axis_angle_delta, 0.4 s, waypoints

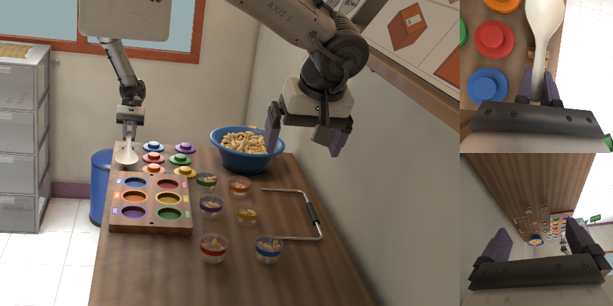R 255 -507 472, 2 31 -95, -100 7 0, 94. L 81 528 50, -7 -64 -76, -99 11 1, 18. Base. Camera -78 -1245 775, 26 88 -39, 96 -23 13

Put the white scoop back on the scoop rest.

right position: 0.0 0.0 0.0
left position: 0.0 0.1 -0.6; rotation: 1.00 0.00 0.06 0.2; gripper: 4.5
